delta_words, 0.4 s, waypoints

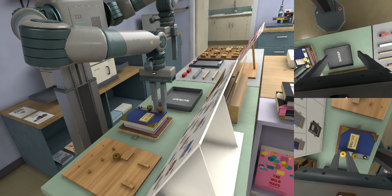R 13 357 661, 0 100 0, -89 0 46, 24. L 84 240 921, 0 100 1, 55 0 84, 121. Camera 431, -5 42 90, 99 11 0

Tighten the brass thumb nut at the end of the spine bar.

R left 1 cw 62 close 24 L right 0 tipaway 0
